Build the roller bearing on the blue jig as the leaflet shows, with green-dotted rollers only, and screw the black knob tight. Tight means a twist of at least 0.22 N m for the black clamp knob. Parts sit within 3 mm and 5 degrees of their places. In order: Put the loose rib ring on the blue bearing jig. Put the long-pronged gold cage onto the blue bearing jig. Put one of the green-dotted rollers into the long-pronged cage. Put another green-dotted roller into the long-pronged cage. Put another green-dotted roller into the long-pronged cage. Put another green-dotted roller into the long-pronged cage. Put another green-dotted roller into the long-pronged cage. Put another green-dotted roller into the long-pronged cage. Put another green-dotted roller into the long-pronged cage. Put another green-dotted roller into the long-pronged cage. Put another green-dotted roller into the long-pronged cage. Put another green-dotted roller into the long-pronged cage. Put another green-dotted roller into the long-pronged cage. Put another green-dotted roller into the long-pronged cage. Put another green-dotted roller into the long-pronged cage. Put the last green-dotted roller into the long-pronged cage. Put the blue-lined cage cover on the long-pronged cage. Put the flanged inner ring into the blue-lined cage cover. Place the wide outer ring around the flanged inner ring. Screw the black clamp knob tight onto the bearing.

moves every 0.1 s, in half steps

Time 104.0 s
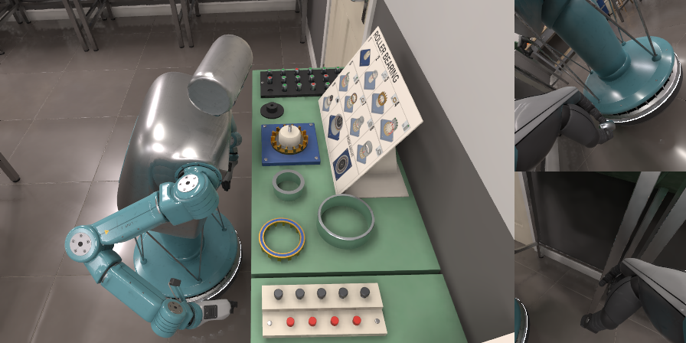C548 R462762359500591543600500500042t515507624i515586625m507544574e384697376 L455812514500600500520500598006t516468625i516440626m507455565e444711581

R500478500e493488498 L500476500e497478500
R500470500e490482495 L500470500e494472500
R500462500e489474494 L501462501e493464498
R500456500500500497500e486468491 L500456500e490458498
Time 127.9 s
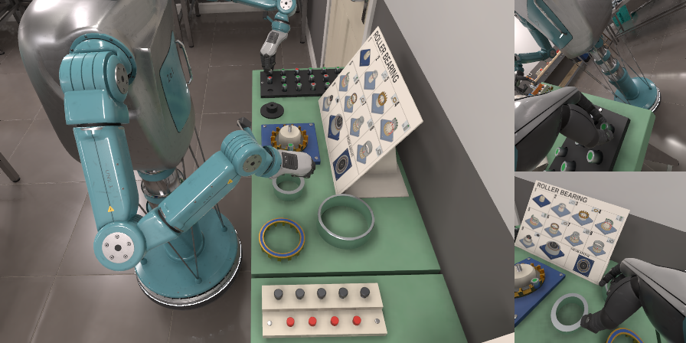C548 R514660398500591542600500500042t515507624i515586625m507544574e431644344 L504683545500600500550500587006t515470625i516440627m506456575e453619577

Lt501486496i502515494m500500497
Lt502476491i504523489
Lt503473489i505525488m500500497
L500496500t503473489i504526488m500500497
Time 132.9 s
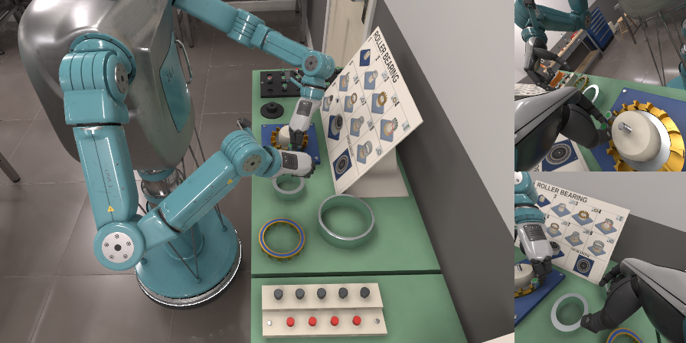C548 R514660398500591542600500500042t515507624i515586625m507544574e430644344 L522678442500600500538500593007t516470624i516440626m507455563e487628515

Lt501502500i500498500
Lt501506500i500494499m500500502
Lt500507500i499492499
Lt499507500i499495499m500501507
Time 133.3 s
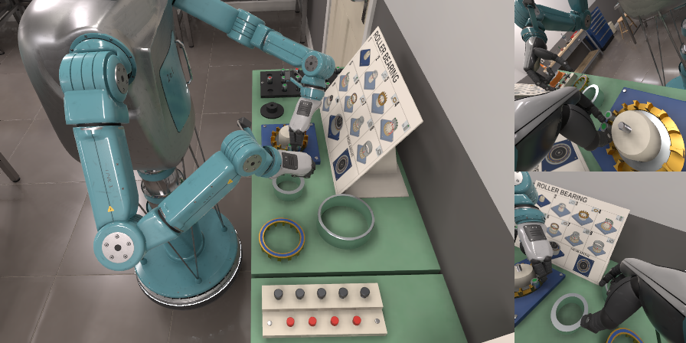C548 R514660398500591543600500500042t515507624i515586625m507544574e430644344 L522679442500600500538500593013t516473624i516434625m507455564e487628515

Li499499500m500502508
L499496501m500502505
L499480501t501503501m500501503
L500460503m499500502
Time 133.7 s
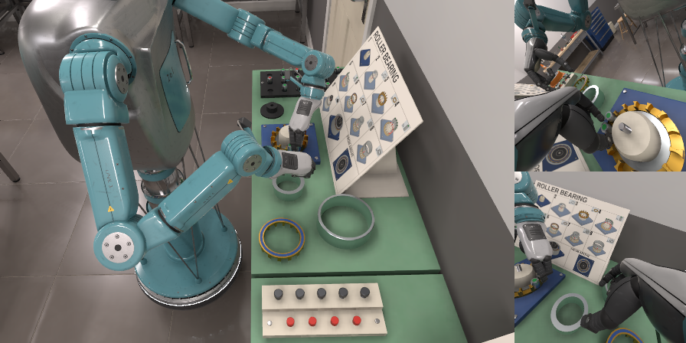C548 R514660398500591543600500500042t515507624i515586625m507544574e431644344 L522677442500600500538500593016t514477624i515433625m507457571e487628516

L499442511t502501501
L498438528501496501500t500501500i500497500m500499502
L496458562501484501500t500499500
L494482590500470500500e478506605
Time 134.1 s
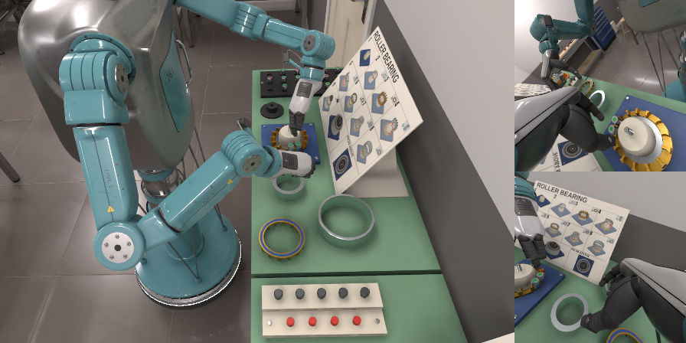C548 R514660398500590543600500500042t515507624i515586625m507544574e430644344 L521666449500600501533499594019t515478625i515431625m506457573e488626524

L492498606500462500500i500499500
L492500609499460501500
L493500607499460501500
L492500606501460501500
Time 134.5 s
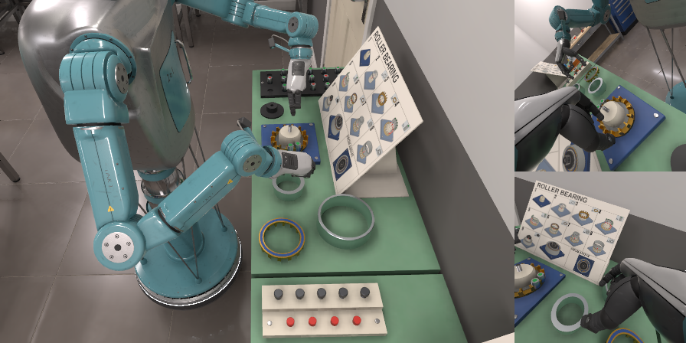C548 R514660398500590543600499500042t515507624i515586625m507544574e430644344 L520666471500600500505500600019t515477625i515430625m507457574e478628548

L493500607501460501500
L493500607499460501500
L493502607499462501500
L492502606500462500500
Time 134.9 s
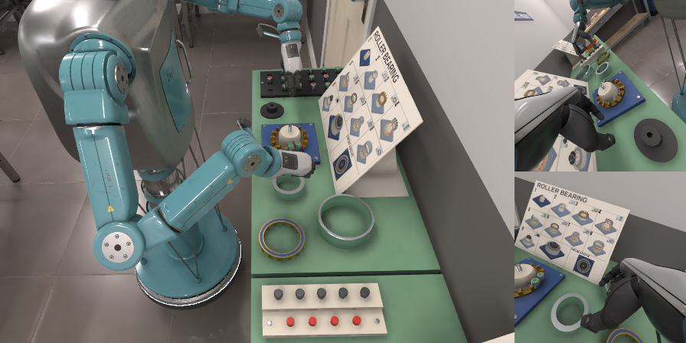C548 R514660398500590543600499500042t515507624i515586625m507544574e430644344 L518666493500600499477500597019t515477625i515430625m507457574e464625566

L492500606501460501500
L493504604501462501500
L494524593500472500500
L495544579500484500500
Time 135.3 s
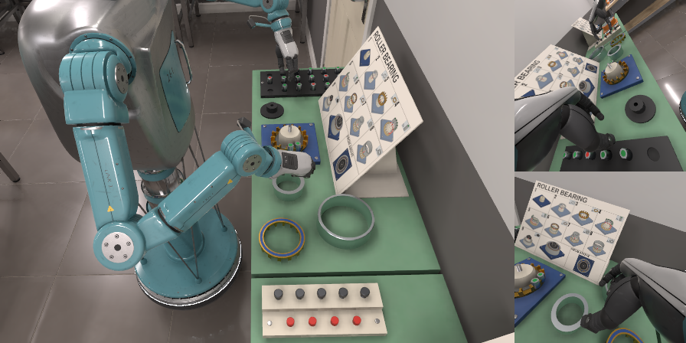C548 R514660398500590543600499500042t515507624i515586625m507544574e430644344 L517667514500600500453500588019t515477625i515430625m507457574e450619578

L498550549500492500500
L499544523
L498526504
L500510500
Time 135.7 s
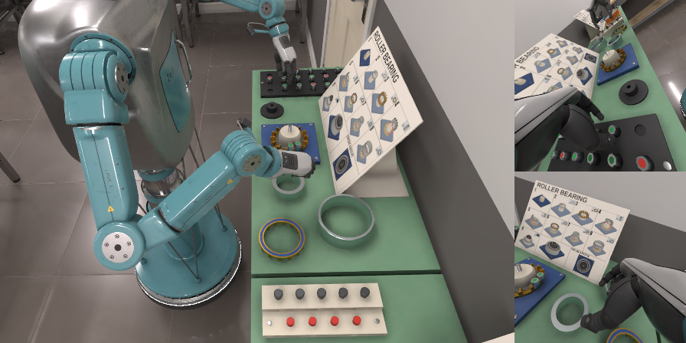C548 R514660398500591543600500500042t515507624i515586625m507544574e430644344 L517676521500600499450501586019t515477625i515430625m507457574e446619580

hold
hold
hold
L500514497
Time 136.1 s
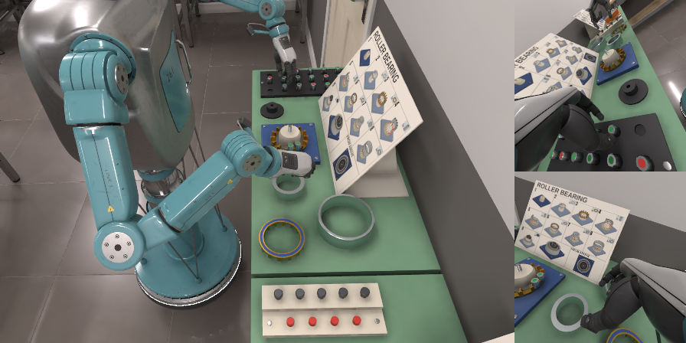C548 R514660398500591542600500500042t515507624i515586625m507544574e431644344 L517676521500600500450500586019t515477625i515430625m507457574e446620580

L502528496503502500500
L500534497
L501530499
L500518500
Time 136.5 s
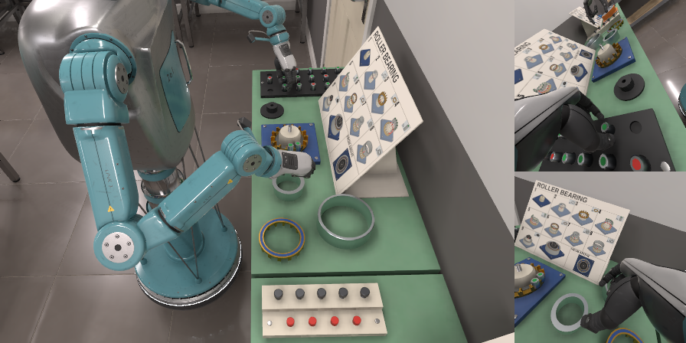C548 R514660398500591542600500500042t515507624i515586625m507544574e431644344 L517683520500600501451499587019t515477625i515430625m507457574e447622578

hold
hold
Lt500496500i500503500
Lt500494500i500505500
Lt500494500i500505500
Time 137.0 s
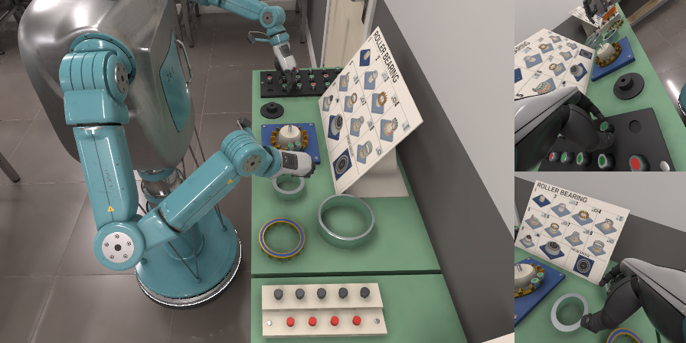C548 R514660398500591542600500500042t515507624i515586625m507544574e431644344 L517683520500600501450499587015t515474625i515432626m507457574e447623578

Lt500494500i500506500
Lt499495500i500506500
Lt500495500i501506500
Lt500494500i501506500
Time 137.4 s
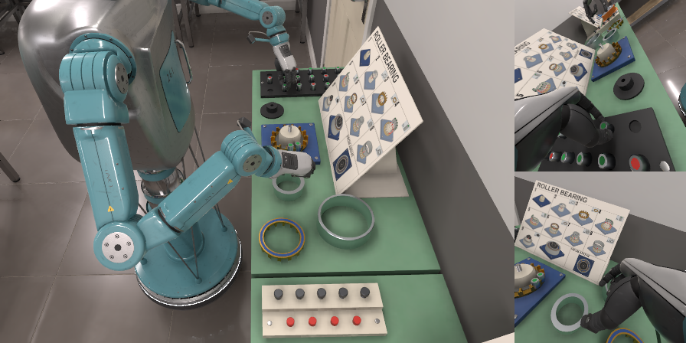C548 R514660398500591542600500500042t515507624i515586625m507544574e431644344 L517683520500600501450499587006t515468625i515438626m507457574e447623578

Lt501494498i501506498
Lt501485494i502515494m500500498
Lt502476490i504524490m500500497
L500496500t503474489i505524489m500500497
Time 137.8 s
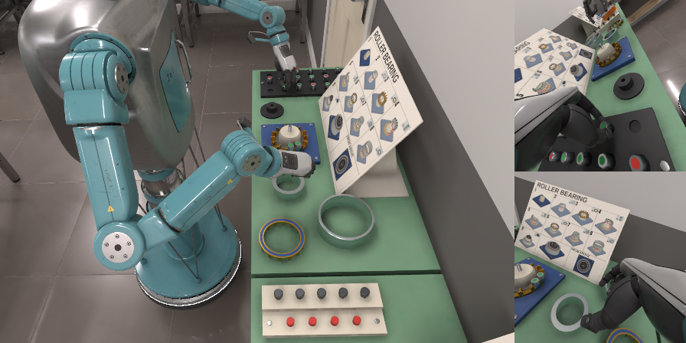C548 R514660398500591542600500500042t515507624i515586625m507544574e431644344 L517683521500600501450499587003t515467624i516440625m507456572e447623578

L501476499i505525489m500500497
L502452496m500500497
L503432476t503475490m500500497
L506426452m500500497e530484495
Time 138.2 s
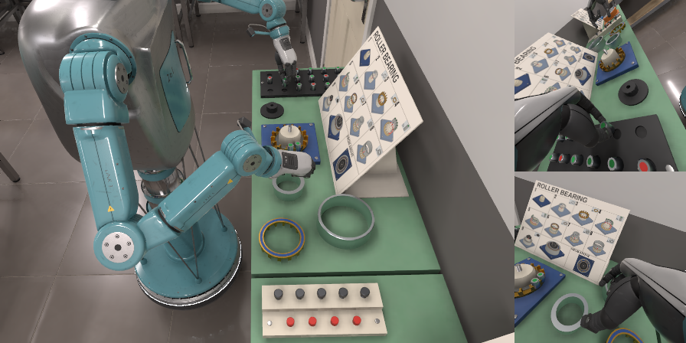C548 R514660398500591542600500500042t515507624i515586625m507544574e431644344 L517674519500600501450499587003t515466624i515440625m507456569e448620579

L511444421499508501500
L513472403499518501500m500500497
L514492392500522500500
L515498390500522500500m500500497
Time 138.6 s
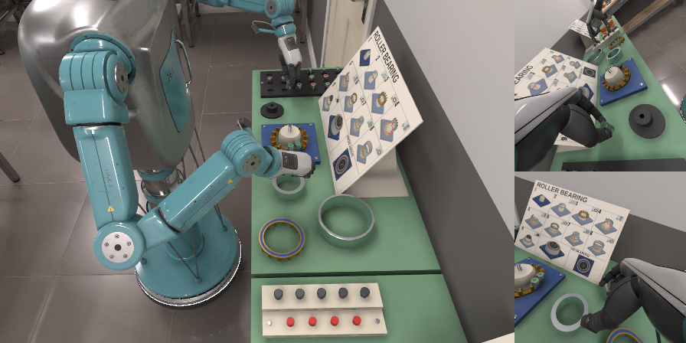C548 R514660398500591542600500500042t515507624i515586625m507544574e430644344 L520667500499600501459499591003t515466624i516440625m507456565e460624570

L515498390500522500500
L514498392499522499500
L514500392499522499500m500499499
L513500390500522500500
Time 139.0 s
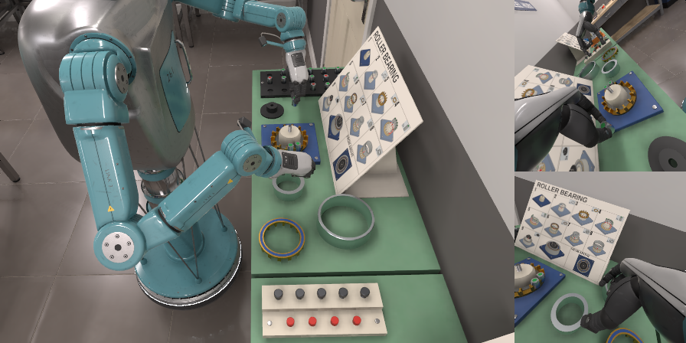C548 R514660398500591542600500500042t515507624i515586625m507544574e431644344 L522667477500600500474500597003t515466624i516440625m507456563e473629554

L514500389500522500500
L515500390499522499500
L514502395499520499500
L512508404499516499500
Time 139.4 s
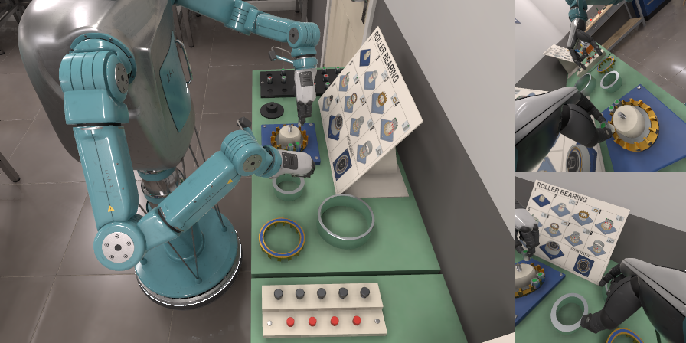C548 R514660398500591542600500500042t515507624i515586625m507544574e431644344 L525667455499600500490499599004t515466624i516440625m507455563e483629534

L507526435499510499500
L503536470
L500530494
L501512499
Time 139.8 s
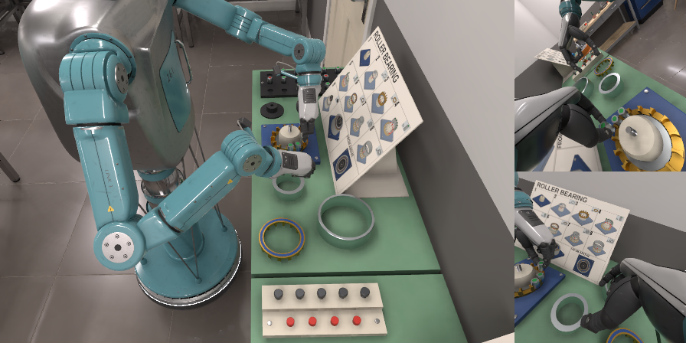C548 R514660398500591542600500500042t515507624i515586625m507544574e430644344 L526673446500600500494500600004t515466624i516440625m507455563e484630526

hold
hold
hold
hold
hold
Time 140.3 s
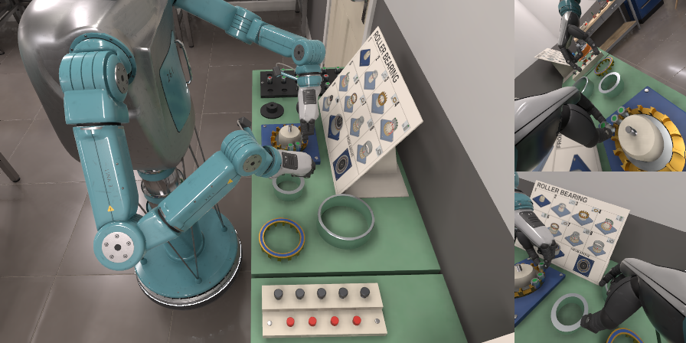C548 R514660398500591542600500500042t515507624i515586625m507544574e430644344 L527673446500600500494500600004t515466624i516440625m507455563e484631526

L499504501
L498508504
L500512503
L500516500
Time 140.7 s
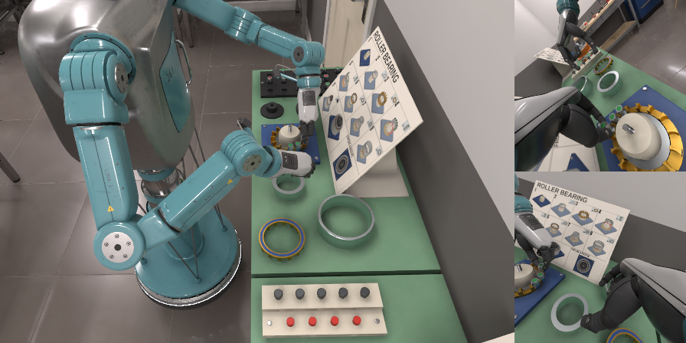C548 R514660398500591542600500500042t515507624i515586625m507544574e430644344 L526675446500600500494500600004t515466624i516440625m507455563e484631526

L500520500
L500522500
L500516500
hold
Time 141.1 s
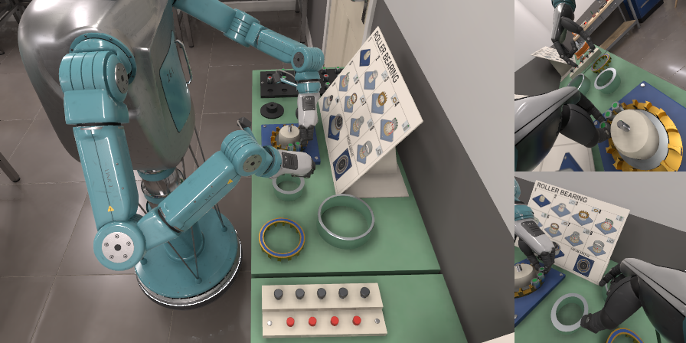C548 R514660398500591542600500500042t515507624i515586625m507544574e430644344 L526679446500600500494500600004t515466624i516440625m507455563e483633525

hold
Lt503481493i503519492
Lt501493498i501507498
Lt500501500i500499500
Lt500501500i500499500
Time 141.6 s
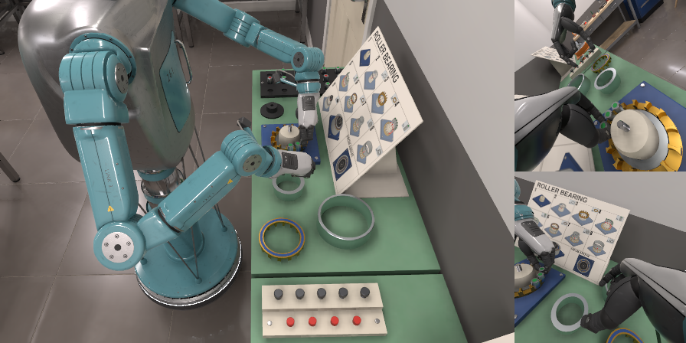C548 R514660398500591542600500500042t515507624i515586625m507544574e430644344 L526678446500600500494500600006t515468624i515439625m507455563e483633525

Lt500501500i500498500
Lt500502500i500498500
Lt500505500i500495500m500500502
Lt500506500
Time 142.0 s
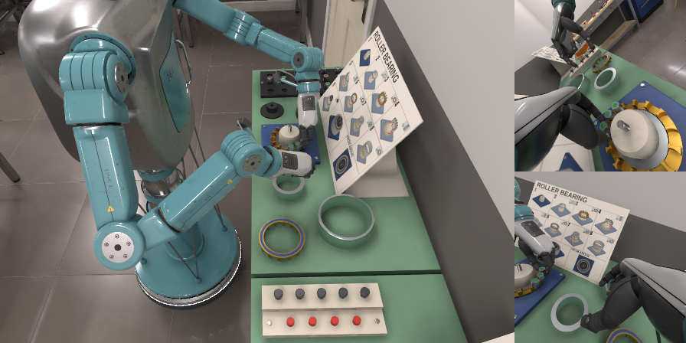C548 R514660398500591542600500500042t515507624i515586625m507544574e430644344 L526679446500600500494500600011t515471624i515434625m507455564e483633525

Li500498500m500501507
Lt501504500m499500506
L499496501
L499480501m500499503
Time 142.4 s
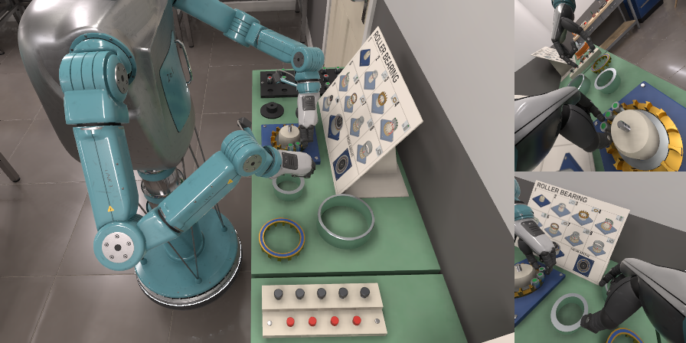C548 R514660398500591543600500500042t515507624i515586625m507544574e430644344 L526678446500600500494500600015t514474624i515433626m506455570e483633525

L498464504t502506501i500497500m500500502
L497460524501496501500t502506501m500500502
L495468552500494500500t500502500m500500502
L492484582500488500500t500499500e481494578
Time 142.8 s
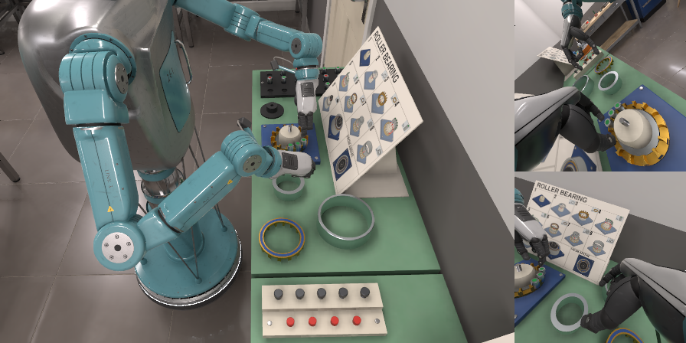C548 R514660398500590543600500500042t515507624i515586625m507544574e430644344 L525671453500600500491500600021t516479625i516430626m506455573e483631531

L490494600500484500500t499498500m500501501
L488500607501482501500m500501501
L487502610501484501500
L487500610500484500500
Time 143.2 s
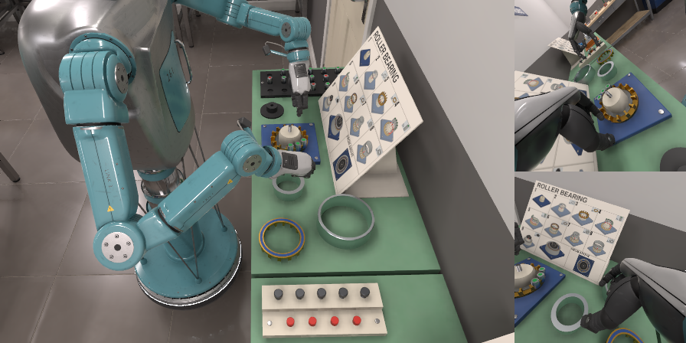C548 R514660398500590543600500500042t515507624i515586625m507544574e430644344 L523671476500600500479500598019t515477625i516430626m506456574e475630550

L487500610500482500500
L489500608501482501500
L489500608501482501500
L489500608499482501500
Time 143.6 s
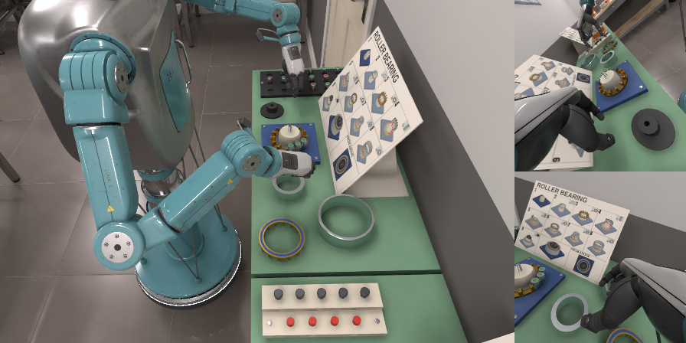C548 R514660398500590543600500500042t515507624i515586625m507544574e430644344 L521670498500600500466500594019t515477625i516430626m506456574e463627566

L487502610499482501500
L487502610500482500500
L486502608501484501500
L488504604501484501500
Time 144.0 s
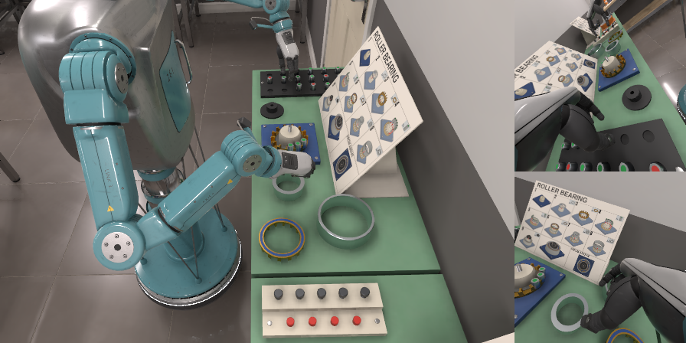C548 R514660398500590543600499500042t515507624i515586625m507544574e430644344 L518671521500600500455500589019t515477625i516430626m506456574e450619578

L490510594500486500500
L493522565
L495532534
L499526511
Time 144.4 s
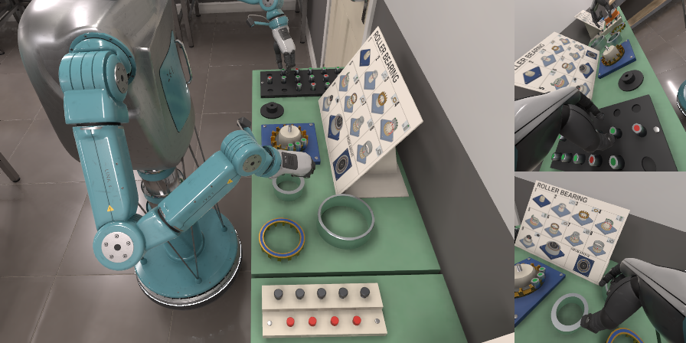C548 R514660398500591543600500500042t515507624i515586625m507544574e430644344 L517675533500600500450500587019t515477625i516430626m506456574e443615583

hold
L500502500
hold
hold
L500514497501498501500
